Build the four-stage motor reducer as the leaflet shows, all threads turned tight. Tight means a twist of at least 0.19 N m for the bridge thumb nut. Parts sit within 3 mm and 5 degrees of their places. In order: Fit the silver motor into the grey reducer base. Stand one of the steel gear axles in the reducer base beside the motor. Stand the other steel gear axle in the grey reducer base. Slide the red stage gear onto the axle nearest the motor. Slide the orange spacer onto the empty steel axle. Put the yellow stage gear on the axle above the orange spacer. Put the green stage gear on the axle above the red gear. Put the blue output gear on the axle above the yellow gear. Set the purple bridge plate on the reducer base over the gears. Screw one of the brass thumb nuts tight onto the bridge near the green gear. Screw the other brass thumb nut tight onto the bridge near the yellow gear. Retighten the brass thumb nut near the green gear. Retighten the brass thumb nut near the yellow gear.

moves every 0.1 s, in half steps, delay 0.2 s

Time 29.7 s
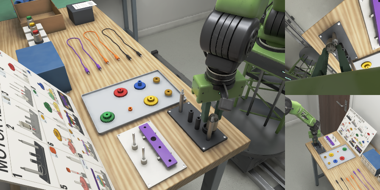C541 R542619355500600500401500484026e586465411

R504500504500536500500
R502500504500536500500
R504500504500536500500
R504500504500538500500
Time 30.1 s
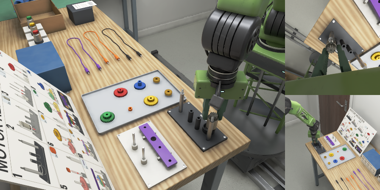C541 R542618356500600500401500512026e587464412

R504500502500538500500
R504500502500536500500
R504500504500536500500
R502502504500536500500
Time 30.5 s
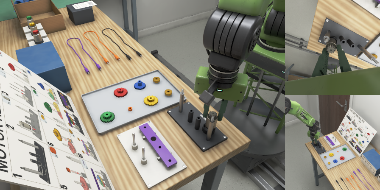C541 R543618357500600500407500536026e587464412

R502504502500534500500
R502508502500530500500
R502510502500522500500
R500508500500512500500
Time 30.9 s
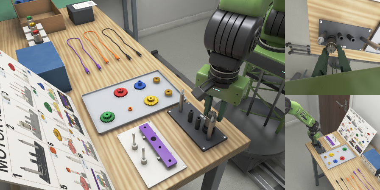C541 R544619357500600500422500562026e588464412

hold
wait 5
R502502498
R502506498
R500508500
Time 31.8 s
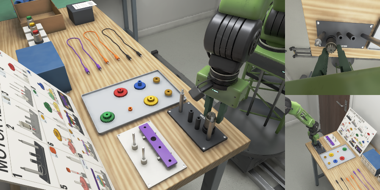C541 R544620357500600500427500568026e587464411

R500508502
R500510500
R500508500
R500508500
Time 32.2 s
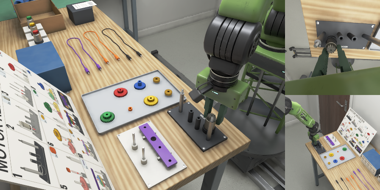C541 R544622357500600500427500568026e586465411

R500508500
hold
R500502500
hold
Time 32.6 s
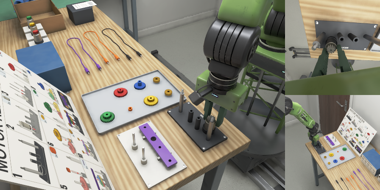C541 R544624357500600500427500568026e586466409

hold
R500502500500500500510
R500502500500500498509
hold
R498500500500500500500
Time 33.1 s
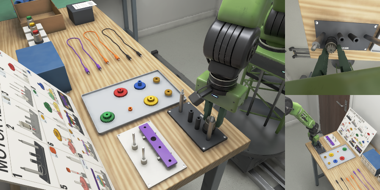C541 R544624357500600500427500568027e585466409

R500498500
hold
hold
hold
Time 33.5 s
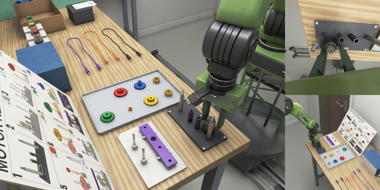C541 R544624357500600500427500568035e585466409

R500488500
R500472500
R500458500
R498450498500498500487
R492444496500484500500
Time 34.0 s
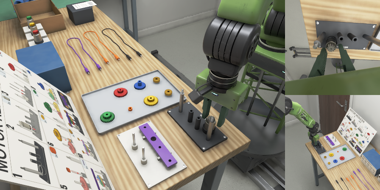C541 R544621357500600500427500568035e586465411

R482442490500470500500
R470452483500464500500
R457464475500462500500
R449474471500462500500
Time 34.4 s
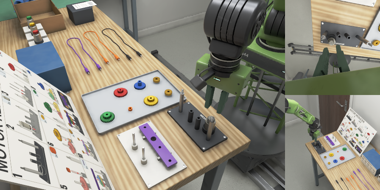C541 R542609356500600500419500559022e590460417

R445484469500464500500
R443492469500464500500
R443496469500462500500
R443500469500462500500
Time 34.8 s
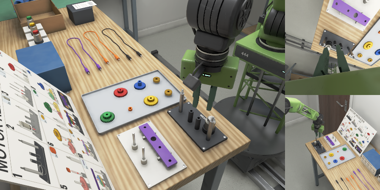C541 R532603350500600500406500534022e587462416

R441504467500464502500
R443506467500464502500
R445510469500462500500
R443514467498462500500
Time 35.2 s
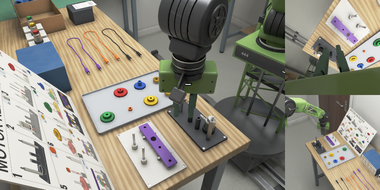C541 R521603344501600500400501510022e579468411

R445516469498464500500
R447520471500464500500
R447526471500464502500
R455532475500466502500
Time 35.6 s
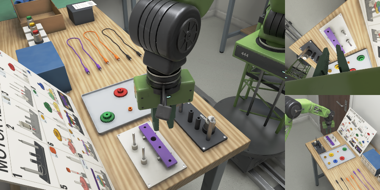C541 R507605336501600500402501478022e571476405

R468532481500470500500
R484524490500482500500
hold
R500498500
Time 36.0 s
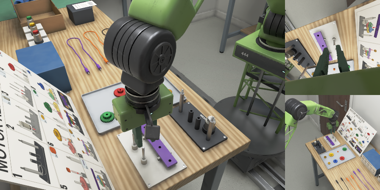C541 R497612331501600501411501454022e563484400

hold
hold
hold
hold
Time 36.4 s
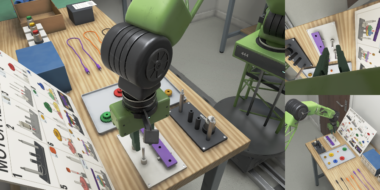C541 R496613331500600501413500451022e563485399

R502518500
R502532500498500500500
R500534500
R500524500
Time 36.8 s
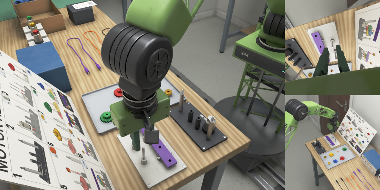C541 R497613331500600500413500452022e562485399

R500516500
R500512500
hold
hold
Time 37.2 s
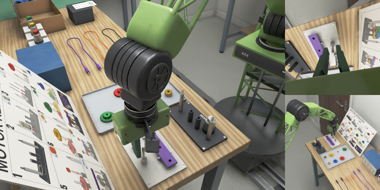C541 R497620331500600500413500452022e561487397

R500500500500500500478
hold
hold
hold
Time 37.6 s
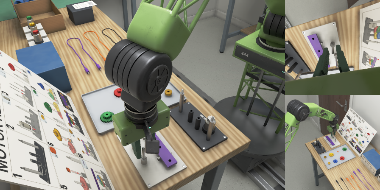C541 R497621331500600500413500452022e561488397

hold
hold
hold
hold
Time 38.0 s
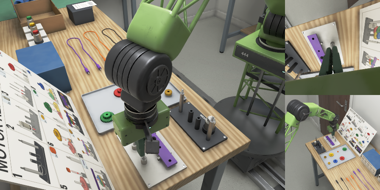C541 R497621331500600500413500452005e561488397

R500488500
R500476500
R500464500
R504458502
R522450518
